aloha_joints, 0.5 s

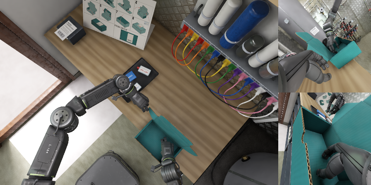R joints 62 32 -85 95 46 -47 28, 537 -25 16, 6 0 -100, 72 69 4, 38, tips 12 14 104, 20 64 105, 6 64 105, -8 34 55, -18 33 50. L joints 71 38 -78 51 136 -72 -89, 599 195 103, 1 -33 -94, -6 94 -33, 16, tips 13 -23 105, 20 -51 105, 6 -52 106, -8 -34 56, -18 -33 50. Torso joints 705. Base. Camera 492 118 1059, 16 15 -98, 70 -72 0
[1.247, 0.665, -1.364, 0.887, 2.374, -1.262, -1.546, 0.20, 0.013, -0.023, 0.105, 0.020, -0.051, 0.105, 0.006, -0.052, 0.106, -0.008, -0.034, 0.056, -0.018, -0.033, 0.050, 1.089, 0.557, -1.488, 1.657, 0.809, -0.812, 0.491, 0.47, 0.012, 0.014, 0.104, 0.020, 0.064, 0.105, 0.006, 0.064, 0.105, -0.008, 0.034, 0.055, -0.018, 0.033, 0.050, 0.705, 0.000, 0.000, 0.000]

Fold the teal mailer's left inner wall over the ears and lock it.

[1.272, 0.512, -1.394, 0.678, 2.391, -1.287, -1.595, 0.00, 0.013, -0.033, 0.105, 0.020, -0.042, 0.106, 0.005, -0.042, 0.106, -0.008, -0.034, 0.056, -0.018, -0.033, 0.050, 1.057, 0.555, -1.492, 1.635, 0.772, -0.770, 0.500, 0.46, 0.018, 0.014, 0.105, 0.020, 0.064, 0.105, 0.006, 0.064, 0.105, -0.008, 0.034, 0.055, -0.017, 0.033, 0.050, 0.706, 0.000, 0.000, 0.000]
